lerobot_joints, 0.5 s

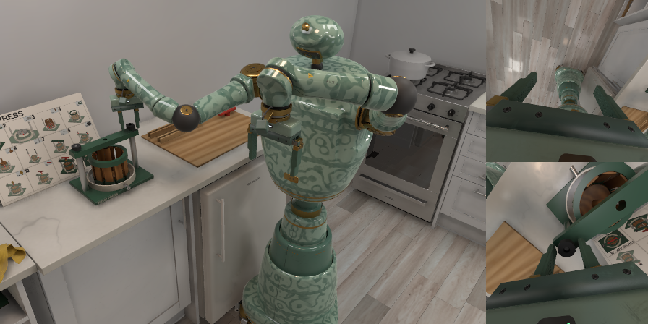R joints 80 7 67 88 44 150 150, 381 -572 202, 0 0 -100, 86 -51 0, 43. L joints 130 23 -107 73 163 -121 89, 504 145 379, 0 0 -100, 0 -100 0, 110. Torso joints 396. Base. Camera 1223 599 894, -68 -52 -52, -61 79 2
{"right_j1.pos": 80.3, "right_j2.pos": 6.8, "right_j3.pos": 66.8, "right_j4.pos": 88.5, "right_j5.pos": 43.9, "right_j6.pos": 150.3, "right_j7.pos": 149.8, "right_grip.pos": 39, "left_j1.pos": 130.1, "left_j2.pos": 23.0, "left_j3.pos": -106.6, "left_j4.pos": 73.5, "left_j5.pos": 163.1, "left_j6.pos": -121.2, "left_j7.pos": 89.5, "left_grip.pos": 100, "t1.pos": 395.8, "forward.pos": 0.0, "left.pos": 0.0, "turn_left.pos": 0.0}

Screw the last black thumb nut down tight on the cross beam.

{"right_j1.pos": 89.0, "right_j2.pos": 4.0, "right_j3.pos": 76.2, "right_j4.pos": 88.3, "right_j5.pos": 48.4, "right_j6.pos": 130.9, "right_j7.pos": 105.8, "right_grip.pos": 39, "left_j1.pos": 130.0, "left_j2.pos": 23.0, "left_j3.pos": -106.6, "left_j4.pos": 73.5, "left_j5.pos": 163.0, "left_j6.pos": -121.1, "left_j7.pos": 89.4, "left_grip.pos": 100, "t1.pos": 396.2, "forward.pos": -0.1, "left.pos": 0.0, "turn_left.pos": 0.0}
